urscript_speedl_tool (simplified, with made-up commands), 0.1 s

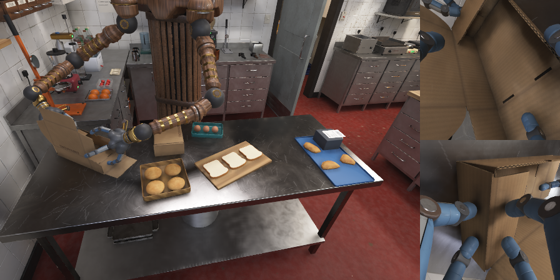R -770 764 1041, 60 72 -35, 20 -56 -81, 56, tips 0 -38 179, 41 0 180, 0 38 179, -38 0 179. L -533 752 928, -86 49 15, 30 23 93, 176, tips 0 102 180, 90 0 181, 0 -94 182, -87 0 181. Base. Camera 1723, 2 59 81, 100 -4 0

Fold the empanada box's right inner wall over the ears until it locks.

right: speedl(in_tool([0.000, 0.000, 0.000, 0.00, 0.00, 0.00]), a=5)
right: rq_move(182)
right: set_thumb([0.000, 0.000, 0.000])
right: set_index([0.000, 0.000, 0.000])
right: set_middle([0.000, 0.000, 0.000])
right: set_ring([0.000, 0.000, 0.000])
left: speedl(in_tool([0.000, 0.000, 0.000, 0.00, 0.00, 0.00]), a=5)
left: rq_move(30)
left: set_thumb([0.000, 0.000, 0.000])
left: set_index([0.000, 0.000, 0.000])
left: set_middle([0.000, 0.000, 0.000])
left: set_ring([0.000, 0.000, 0.000])
set_base([0.000, 0.000, 0.00])
